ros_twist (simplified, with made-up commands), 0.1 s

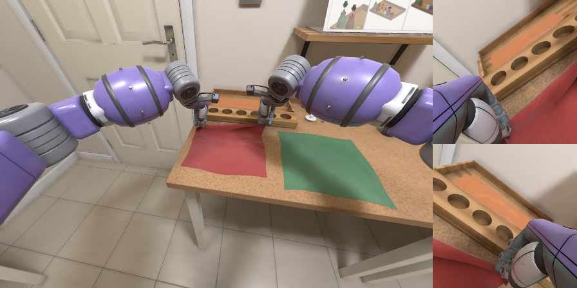R 699 -90 46, -1 0 -100, 100 -3 -1, 0, tips 14 51 120, 23 52 124, 4 56 126, -12 49 122. L 673 127 33, 0 0 -100, -100 3 0, 0, tips 15 -47 121, 17 -57 126, 4 -55 124, -12 -51 122. Base. Head 8 42. Camera 213 12 362, 74 10 -67, 14 -99 0

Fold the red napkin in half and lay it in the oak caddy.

right_twist: {linear: {x: 0.041, y: 0.006, z: -0.044}, angular: {x: 0.00, y: 0.00, z: 0.00}}
right_gripper: {position: 0.000}
right_thumb: {thumb_x: 0.000, thumb_y: 0.000, thumb_z: 0.000}
right_index: {index_x: 0.000, index_y: 0.000, index_z: 0.000}
right_middle: {middle_x: 0.000, middle_y: 0.000, middle_z: 0.000}
right_ring: {ring_x: 0.000, ring_y: 0.000, ring_z: 0.000}
left_twist: {linear: {x: 0.019, y: 0.008, z: -0.027}, angular: {x: 0.00, y: 0.00, z: 0.00}}
left_gripper: {position: 0.000}
left_thumb: {thumb_x: 0.000, thumb_y: 0.000, thumb_z: 0.000}
left_index: {index_x: 0.000, index_y: 0.000, index_z: 0.000}
left_middle: {middle_x: 0.000, middle_y: 0.000, middle_z: 0.000}
left_ring: {ring_x: 0.000, ring_y: 0.000, ring_z: 0.000}
cmd_vel: {linear: {x: 0.000, y: 0.000}, angular: {z: 0.00}}
head: {pan: 0.00, tilt: 0.00}
